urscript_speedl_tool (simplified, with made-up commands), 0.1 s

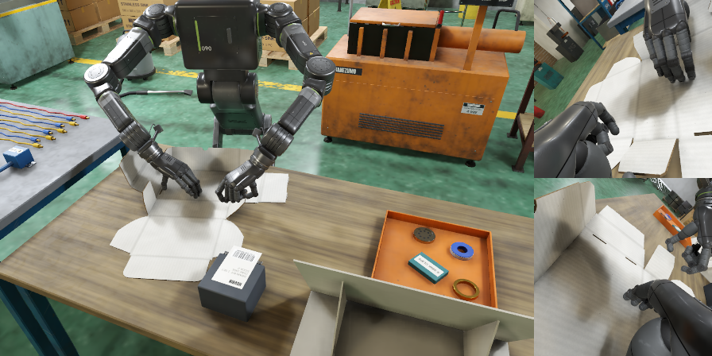R -303 764 1011, 4 100 -3, 97 -4 -24, 96, tips 15 -15 122, 21 106 124, 4 106 125, -12 106 122, -28 104 102. L -113 725 893, -10 99 -5, 92 11 38, 32, tips 15 -14 108, 16 -79 109, 6 -44 74, -10 -40 66, -21 -39 60. Base. Camera 778, -2 59 81, 100 4 0

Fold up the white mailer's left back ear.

right: speedl(in_tool([0.000, 0.000, 0.000, 0.00, 0.00, 0.00]), a=5)
right: rq_move(15)
right: set_thumb([0.000, 0.000, 0.000])
right: set_index([0.000, 0.000, 0.000])
right: set_middle([0.000, 0.000, 0.000])
right: set_ring([0.000, 0.000, 0.000])
right: set_little([0.000, 0.000, 0.000])
left: speedl(in_tool([0.058, -0.104, -0.055, 0.00, 0.00, 0.00]), a=5)
left: rq_move(179)
left: set_thumb([0.000, 0.000, 0.000])
left: set_index([0.000, 0.000, 0.000])
left: set_middle([0.000, 0.000, 0.000])
left: set_ring([0.000, 0.000, 0.000])
left: set_little([0.000, 0.000, 0.000])
set_base([0.000, 0.000, 0.00])
